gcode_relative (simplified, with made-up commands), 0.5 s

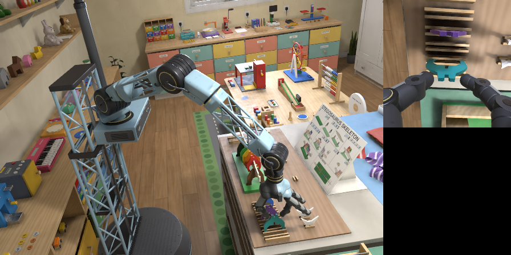R 763 -425 122, 0 1 -100, 99 16 0, 41, tips 0 -33 176, 30 125 157, 0 31 178, -30 122 160. Camera 612 -1371 1071, -12 87 -48, 99 7 -12

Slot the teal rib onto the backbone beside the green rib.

G91 G1 X0.0 Y0.3 Z-5.9 A0.0 B0.0 C0.0 S38.7
M100 (middle) 0.0 -2.1 0.1
